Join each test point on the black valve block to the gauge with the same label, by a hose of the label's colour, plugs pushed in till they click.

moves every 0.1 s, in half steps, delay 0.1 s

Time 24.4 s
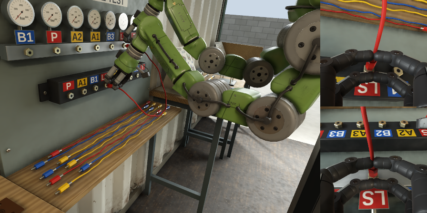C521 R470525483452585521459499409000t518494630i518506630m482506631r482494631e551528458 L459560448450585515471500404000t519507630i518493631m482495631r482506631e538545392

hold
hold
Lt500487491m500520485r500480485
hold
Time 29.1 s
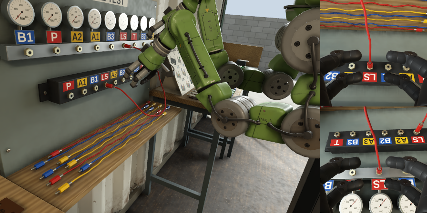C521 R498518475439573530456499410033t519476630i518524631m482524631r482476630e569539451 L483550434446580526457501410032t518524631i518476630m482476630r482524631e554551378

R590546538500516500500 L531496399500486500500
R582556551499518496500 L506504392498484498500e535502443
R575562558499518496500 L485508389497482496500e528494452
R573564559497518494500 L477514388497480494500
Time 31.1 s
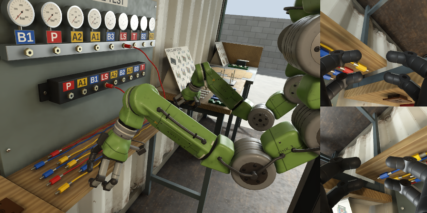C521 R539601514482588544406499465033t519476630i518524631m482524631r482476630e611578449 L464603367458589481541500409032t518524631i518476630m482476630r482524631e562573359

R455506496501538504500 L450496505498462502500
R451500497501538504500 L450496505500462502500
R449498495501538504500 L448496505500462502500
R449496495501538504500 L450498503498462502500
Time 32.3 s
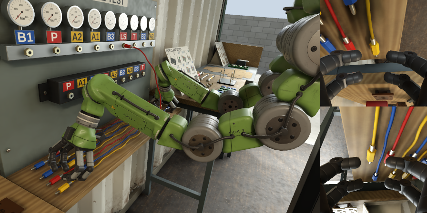C521 R515603512509587549405493530033t519476630i518524631m482524631r482476630e580569457 L444603368472587461581500442032t518524631i518476630m482476630r482524631e534564369

hold
hold
hold
hold
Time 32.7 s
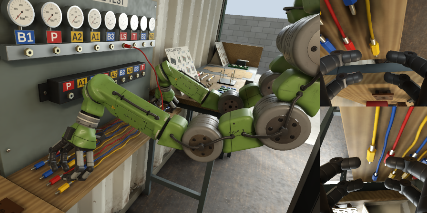C521 R515603512508587549405493530033t519476630i518524631m482524631r482476630e580569457 L444603368472587461581500442032t518524631i518476630m482476630r482524631e534564369

hold
hold
hold
hold
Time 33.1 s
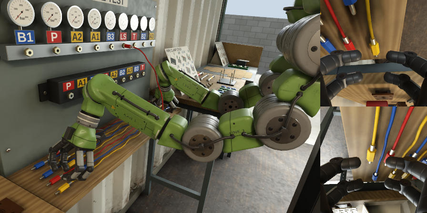C521 R515603512508587549405493530033t519476630i518524631m482524631r482476630e580569457 L445603368472587461581500441032t518524631i518476630m482476630r482524631e534564369

hold
hold
hold
R502504502t500505500i500495500m500495500r500505500 L502504502t500494500i500505500m500505500r500495500
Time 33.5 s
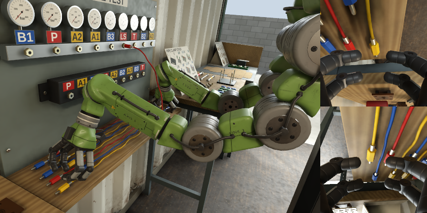C521 R515603512508587549405493530033t519476630i518524631m482524631r482476630e580569457 L444603368472587461581500441032t518524631i518476630m482476630r482524631e534564369

R500512502501498504500t500511500i500489500m500489500r500510500 L501512504500502500500t500489500i500510500m500510500r500489500
R500518502t500502499i500496498m500496498r500504498 L501520504t500498499i500503499m500503499r500496498
R503522504501498504500t500507496i500487493m500488493r500512493 L501524504500502502500t500493496i500512494m500512494r500488493
R503524504t500500501i500496500m500497500r500503500 L503526504t500500501i500503500m500503500r500496500
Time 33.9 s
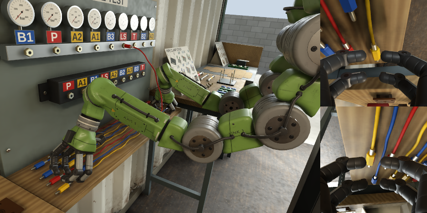C521 R514605512506587549405491529019t519482630i518517630m482517630r482483629e581571457 L444606369472587461581500441019t518518630i518482630m482482630r482517630e534565369

R502526502500500502500m500498502 L502524502t500499501i500503502m500503502
R502518500t500501502r500499504 L502518500t500499502i500500503
R504512497t500503499i500496499m500496499r500504499 L502512500t500496498i500506498m500506498r500494498
R511504494500506500500t500511494i500484491m500484491r500516491 L502504500t500488493i500517489m500517489r500483489
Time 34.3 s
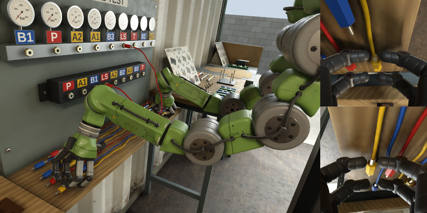C521 R515610513505587549405490529013t519484631i518513630m482513630r482486630e582572457 L444611369471587461580500441012t518515630i518486630m482487630r482513630e535567369

R519500491500512500500t500502499i500498499m500498499r500502499 Lt500499501i500500501m500499501r500501501
R523500489500514498500t500499502i500505503m500505503r500495503 Li500494504
R522500487497514494500i500508504 Lt500504504i500492505m500494504r500507504
R511502488497508490500i500506503 L502500500t500503502i500496502
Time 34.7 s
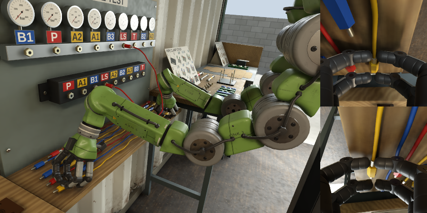C521 R518611511510587548407491536006t519488630i518510629m482510629r482489629e583573456 L444611370471587461580500440007t518511630i518489630m482489630r482511630e535567369

R497504490497502490500i500504502 Lt500503502
R493504493497500490500
R495504497495500491500i500501500
hold
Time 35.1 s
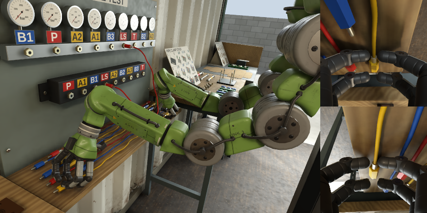C521 R518611509517587546408498538010t519488630i518514631m482513630r482487630e580571457 L444611370471587461580501440010t518513631i518487631m482487631r482513631e535567369

Rt499499501i500501501
Lt500502501
hold
Rt500502501i500498501m500497500r500502500 Lt500498501i500502500m500503500r500497500
Rt500504501i500496501m500495500r500505500 Lt500495500i500505500m500505500r500495500
Lm500505500r500495500
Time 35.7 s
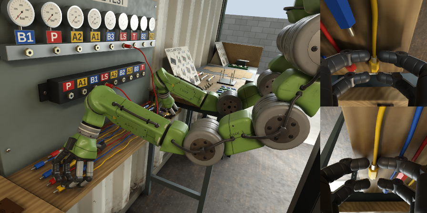C521 R518611509518588544408500539010t518488630i518513630m482512631r482487630e579570457 L444611370471587461580500440010t518513631i518487631m482488631r482512631e535567369

Rt500504500i500495500m500495500r500505500 Lt500496500i500505500m500505500r500495500
Rt501504500i500495500m500495500r500505500 Lt500497500i500505500m500505500r500495500
Ri500495500m500495500r500505500 Lt500496500i500505500m500505500r500495500
Rt500504500i500495500m500495500r500505500 Lt500496500i500506500m500506500r500494500
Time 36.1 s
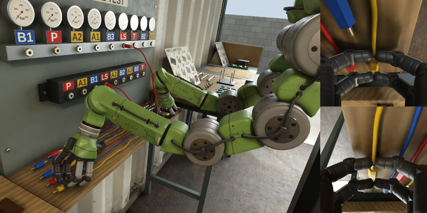C521 R518611509518588544408500539001t518492631i518509631m482507631r482493631e579570457 L444611370471587461580501440001t518508631i518491631m482493631r482507631e535567369

Rt500499499i500500499m500494499r500506499 Lt500500499i500502499m500502498r500498498
Rt500500499i500498499m500498498r500502498 Lt500494496i500510494m500510493r500490493
Rt500506496i500490495m500490493r500510493 L502504498t500489492i500517488m500518487r500482487
Rt500511494i500484490m500483487r500517487 Lt500485491i500522485m500522484r500478484
